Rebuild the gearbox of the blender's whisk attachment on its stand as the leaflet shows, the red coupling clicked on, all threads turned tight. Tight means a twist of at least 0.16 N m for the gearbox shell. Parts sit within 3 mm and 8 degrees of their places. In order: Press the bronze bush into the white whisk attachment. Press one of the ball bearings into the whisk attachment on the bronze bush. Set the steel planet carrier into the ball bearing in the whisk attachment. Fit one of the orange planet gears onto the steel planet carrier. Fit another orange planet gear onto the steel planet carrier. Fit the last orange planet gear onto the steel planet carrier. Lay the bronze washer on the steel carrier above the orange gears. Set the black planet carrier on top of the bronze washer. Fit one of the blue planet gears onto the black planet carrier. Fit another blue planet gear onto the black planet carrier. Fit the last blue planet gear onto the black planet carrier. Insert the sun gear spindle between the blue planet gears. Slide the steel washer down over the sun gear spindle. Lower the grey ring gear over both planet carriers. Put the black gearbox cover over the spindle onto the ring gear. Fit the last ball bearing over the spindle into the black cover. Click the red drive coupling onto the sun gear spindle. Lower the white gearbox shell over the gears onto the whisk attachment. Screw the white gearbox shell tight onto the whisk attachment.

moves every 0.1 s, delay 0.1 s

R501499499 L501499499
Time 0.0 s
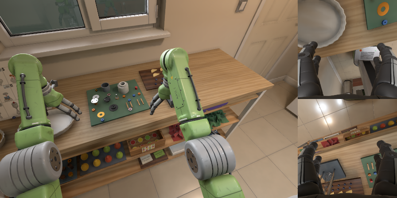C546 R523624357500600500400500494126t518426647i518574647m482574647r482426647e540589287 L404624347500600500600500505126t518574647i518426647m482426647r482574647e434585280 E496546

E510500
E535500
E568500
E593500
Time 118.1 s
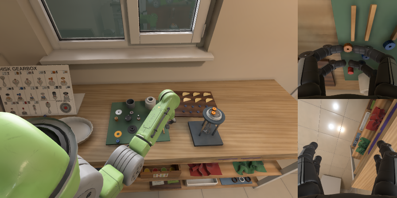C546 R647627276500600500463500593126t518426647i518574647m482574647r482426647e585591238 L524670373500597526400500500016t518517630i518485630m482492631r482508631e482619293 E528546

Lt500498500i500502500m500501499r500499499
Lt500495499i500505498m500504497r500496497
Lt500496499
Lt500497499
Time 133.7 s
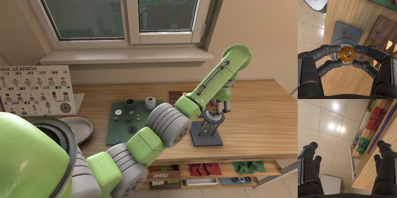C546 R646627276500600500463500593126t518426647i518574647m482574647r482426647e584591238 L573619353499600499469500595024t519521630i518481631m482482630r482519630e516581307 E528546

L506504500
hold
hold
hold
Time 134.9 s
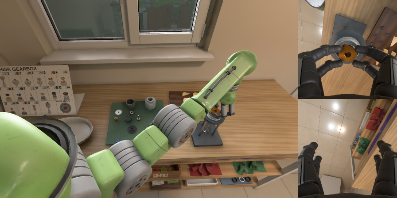C546 R646627276500600500463500593126t518426647i518574647m482574647r482426647e584591238 L578624353500600500470500595024t519521630i518481631m482482630r482519630e519584307 E528546

hold
Lt500499499i500504498m500502499r500497498
Lt500500501i500501500m500501500r500499500
Lt500501500i500499500m500499500r500501500
Lt500502500i500498500m500498500r500502500
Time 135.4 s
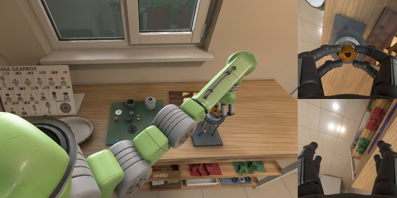C546 R646627276500600500463500593126t518426647i518574647m482574647r482426647e584591238 L578624353500600500469500595025t519522630i518481631m482482630r482520631e519584307 E528546

Lt500503500i500497500m500497500r500503500
Li500496500m500495500r500504500
hold
hold
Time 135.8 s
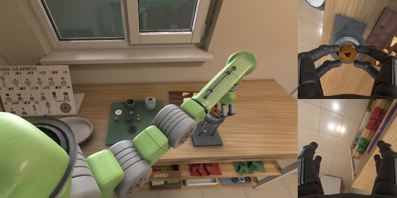C546 R646627276500600500463500593126t518426647i518574647m482574647r482426647e584591238 L578624353500600500469500595031t519524630i518477631m482478630r482523631e519584307 E528546

hold
Lm500499500
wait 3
L493492500t500501500i500498500m500498500r500502500
L486485502
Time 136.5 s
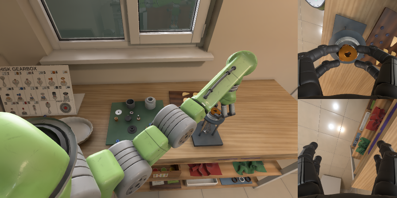C546 R646627276500600500463500593126t518426647i518574647m482574647r482426647e584591238 L577623353500600500469500595033t519525630i518476631m482476630r482524631e518584307 E528546

L472487505r500501500
L458495507
L449503509499499500500
L447510510
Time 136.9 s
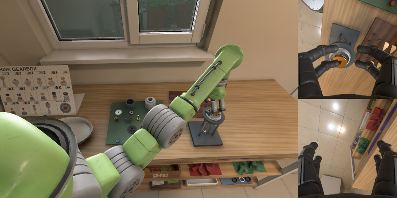C546 R646627276500600500463500593126t518426647i518574647m482574647r482426647e584591238 L561621357501600500469500595035t519525630i518474631m482475630r482525631e507585306 E528546

L448515510500499501500
L449518510500499501500
L450520510
L451521509
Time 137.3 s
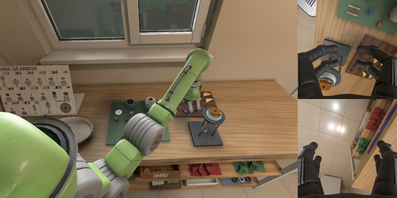C546 R647627276500600500463500593126t518426647i518574647m482574647r482426647e585591238 L540628361501600500468500595035t519525630i518474631m482474630r482525631e494593304 E528546

L450521509500499501500
L450521509
L451522509
L452522510500499500500
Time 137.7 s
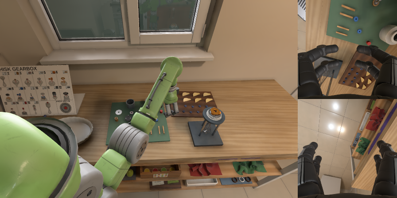C546 R647627276500600500463500593126t518426647i518574647m482574647r482426647e585591238 L521636365501600500467500594035t519525630i518474631m482474630r482525631e486600302 E528546

L451522510
L451521509500499501500
L452521509
L453521509
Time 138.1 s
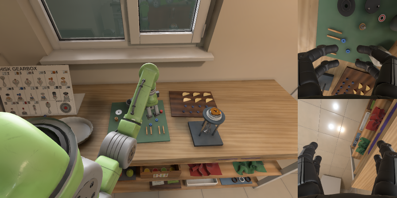C546 R647627276500600500463500593126t518426647i518574647m482574647r482426647e585591238 L497647370501600500466500594035t519525630i518474631m482474630r482525631e475611301 E528546

L452521509500499500500
L453521508
L458521508
L466520506
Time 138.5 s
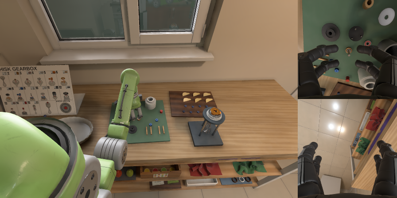C546 R647627276500600500463500593126t518426647i518574647m482574647r482426647e585591238 L478657375501600499465501594035t519525630i518474631m482474630r482525631e468618302 E528546

L477517503
L489513501
L496507500
hold
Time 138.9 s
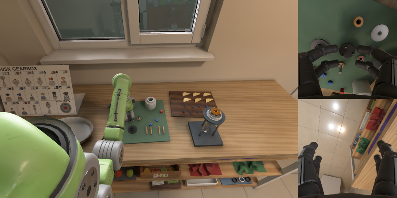C546 R647627276500600500463500593126t518426647i518574647m482574647r482426647e585591238 L471663376501600500465501594035t519525630i518474631m482474630r482525631e466622302 E528546

hold
hold
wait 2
L501499499
hold
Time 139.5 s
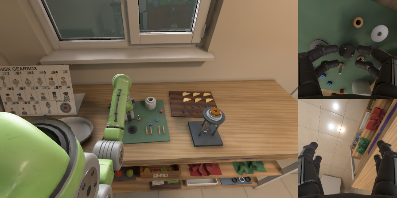C546 R647627276500600500463500593126t518426647i518574647m482574647r482426647e585591238 L471663376500600500465500594035t519525630i518474631m482474630r482525631e466622302 E528546

hold
hold
L500502499
L501505498
L501506498
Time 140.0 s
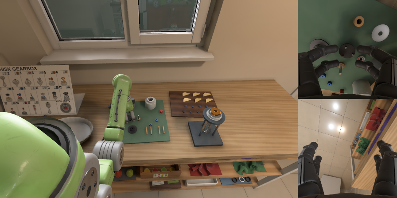C546 R647627276500600500463500593126t518426647i518574647m482574647r482426647e585591238 L472664376501600500465500594035t519525630i518474631m482474630r482525631e466622302 E528546

L500506499
L500506499
L499505499
L499503499
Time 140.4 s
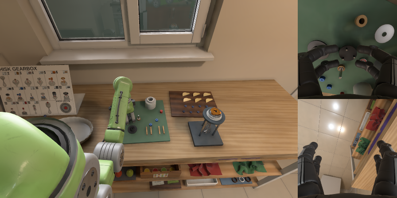C546 R647627276500600500463500593126t518426647i518574647m482574647r482426647e585591238 L472667375500600500465500594035t519525630i518474631m482474630r482525631e466624301 E528546

L499502500
L500501499
hold
hold
hold
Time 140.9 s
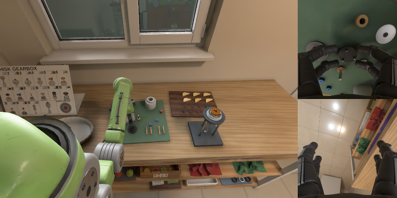C546 R647627276500600500463500593126t518426647i518574647m482574647r482426647e585591238 L472668375500600500465500594035t519525630i518474631m482474630r482525631e466624301 E528546

Lt500494500i500505500m500505500r500495500
hold
Li500505500r500495500
Li500505500m500505500r500495500
Lt500499500i500505500r500495500
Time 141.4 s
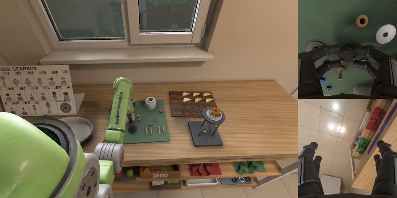C546 R647627276500600500463500593126t518426647i518574647m482574647r482426647e585591238 L472668375500600500465500594024t519520630i518479631m482479630r482520631e466624301 E528546

Lt500498500i500505500m500505500r500495500
Lt500501499i500503498m500502499r500497498
Lt500499498i500506496m500505497r500494496
Lt500496497i500509494m500508495r500490494
Li500508496m500507496r500490495
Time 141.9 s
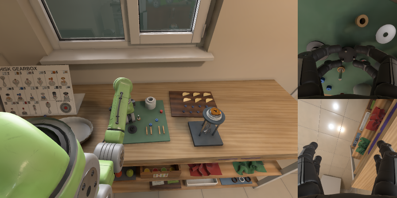C546 R647627276500600500463500593126t518426647i518574647m482574647r482426647e585591238 L472668375500600500465500594023t519520630i518481631m482481631r482520631e466624301 E528546

hold
Lm500507497
hold
hold
L499493499
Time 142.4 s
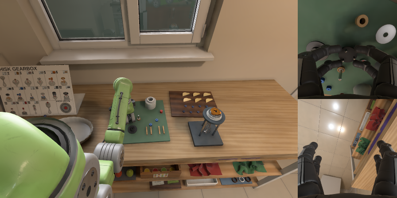C546 R647627276500600500463500593126t518426647i518574647m482574647r482426647e585591238 L472668375500600500465500594023t519520630i518481631m482481630r482520631e466624301 E528546

L501486499
L510480497
L522477495
L533476493
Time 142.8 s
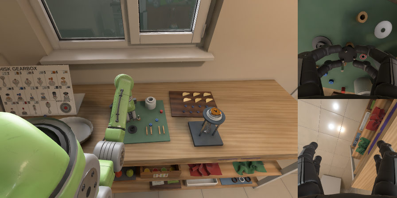C546 R647627276500600500463500593126t518426647i518574647m482574647r482426647e585591238 L477660374500600500465500594023t519520630i518481631m482481630r482520631e468620301 E528546

L541476491500501500500
L544476490
L544477490500501500500
L544477490
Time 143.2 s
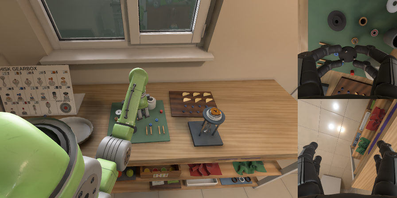C546 R647627276500600500463500593126t518426647i518574647m482574647r482426647e585591238 L496650371500600501466499594023t519520630i518481631m482481630r482520631e474612300 E528546

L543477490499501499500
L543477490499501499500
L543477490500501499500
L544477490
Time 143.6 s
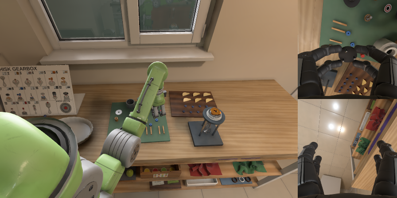C546 R647627276500600500463500593126t518426647i518574647m482574647r482426647e585591238 L515640366500600500467500595023t519520630i518481631m482481630r482520631e482603301 E528546

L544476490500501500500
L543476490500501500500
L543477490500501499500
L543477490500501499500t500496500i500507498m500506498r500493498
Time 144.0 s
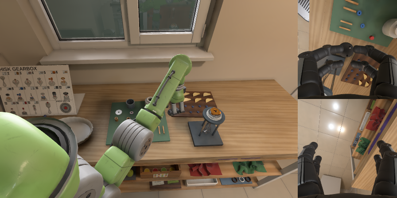C546 R647627276500600500463500593126t518426647i518574647m482574647r482426647e585591238 L532631362499600500469500595014t519517628i518487628m482486628r482513628e489595303 E528546

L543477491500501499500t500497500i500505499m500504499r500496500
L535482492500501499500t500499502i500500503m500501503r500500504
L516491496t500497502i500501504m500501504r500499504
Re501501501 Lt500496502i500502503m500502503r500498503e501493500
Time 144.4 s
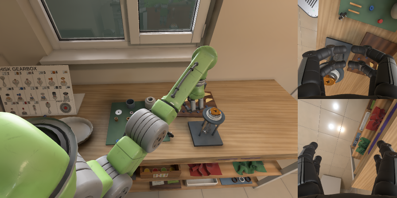C546 R646627276500600500463500593126t518426647i518574647m482574647r482426647e584591238 L549623359500600500470500595008t519514629i518491629m482490629r482509629e499585305 E528546

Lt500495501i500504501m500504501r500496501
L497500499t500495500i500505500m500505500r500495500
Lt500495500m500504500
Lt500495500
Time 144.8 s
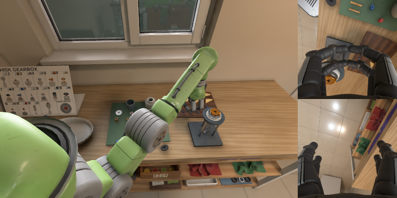C546 R647628276500600500463500593126t518426647i518574647m482574647r482426647e585592238 L549624359500600500470500595000t519508631i518494631m482493631r482506631e500584304 E528546

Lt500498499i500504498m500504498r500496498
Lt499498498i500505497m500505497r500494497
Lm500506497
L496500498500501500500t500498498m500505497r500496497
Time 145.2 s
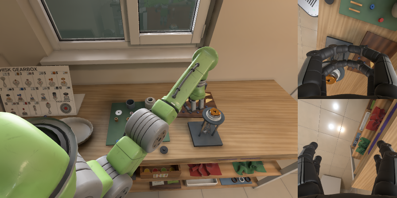C546 R647628276500600500463500593126t518426647i518574647m482574647r482426647e585592238 L549624359500600500470500595000t518507631i518495631m482493631r482505631e499584304 E528546

L492501494500504499500t500502499i500499499m500500498r500501498
L488504491500510498500t500509500i500490500m500491499r500510499
L483512488501520497500t500512500i500486500m500487500r500513500
L480519487501529495500t500509500
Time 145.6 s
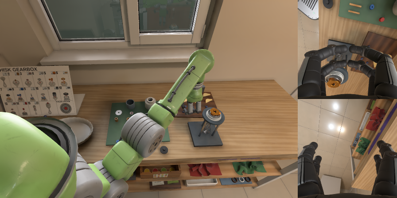C546 R646628276500600500463500593126t518426647i518574647m482574647r482426647e585592238 L545626356503600501486500599012t518515631i518487631m482487630r482513630e495590300 E528546

L479523486499534494500t500504500r500506500
L479524486499535494500m500498500
L480525486498535495500
L481525486497535495500
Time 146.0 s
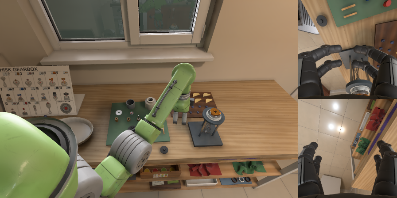C546 R647628276500600500463500593126t518426647i518574647m482574647r482426647e585592238 L537637349511599496538500593022t518519631i518481631m482481631r482519631e486602295 E528546

L482524486497535495500
L482524485496535496500
L483524483495536496500e491508494
Re501501501 L483525483495536496500e493502494
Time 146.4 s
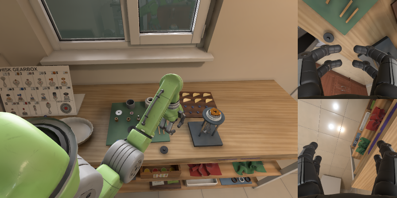C546 R647628276500600500463500593126t518426647i518574647m482574647r482426647e585592238 L529648343512598483580500560022t518519631i518481631m482481631r482519631e481609291 E528546

L484525483495535497500
L485525483495533498500
L486524484495529499500
L489521487496522500500
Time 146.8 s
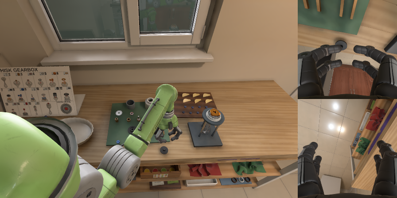C546 R647629276500600500463500593126t518426647i518574647m482574647r482426647e585593238 L523659336506596472598500519022t518519631i518481631m482481631r482519631e479611289 E528546

L492518492498511500500
L495513495
L497507497
L498502499
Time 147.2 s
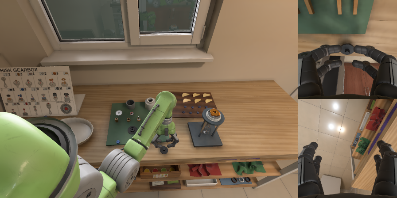C546 R647629276500600500463500593126t518426647i518574647m482574647r482426647e585593238 L520666333501595469600500504022t518519631i518481631m482481631r482519631e478615287 E528546

L499499500500500500500
hold
hold
L499504500
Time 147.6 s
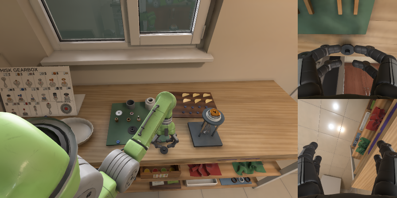C546 R647629276500600500463500593126t518426647i518574647m482574647r482426647e585593238 L520666333501595469600500504022t518519631i518481631m482481631r482519631e478615288 E528546

L499508500
L499510500
L499510500
L499510499
